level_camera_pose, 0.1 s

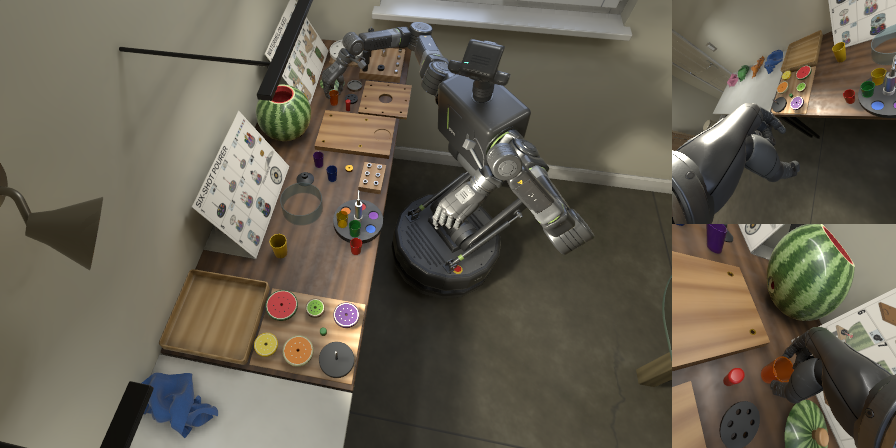R -48 1256 1496, -1 100 0, -87 -1 -49, 20, tips 15 22 124, 15 69 125, 6 43 70, -10 40 62, -21 40 56. L 273 994 668, 0 100 0, 89 0 46, 33, tips 15 -13 125, 15 -80 126, 6 -43 74, -10 -41 66, -22 -39 59. Base. Camera 1314, -2 83 55, 100 3 0
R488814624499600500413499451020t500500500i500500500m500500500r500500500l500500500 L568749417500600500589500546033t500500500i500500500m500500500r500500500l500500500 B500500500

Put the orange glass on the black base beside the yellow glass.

R489806618499600500413499451005t501516497i501486497m500500497r500500497l500500499 L568749417500600500589500546034i500501500r500500499
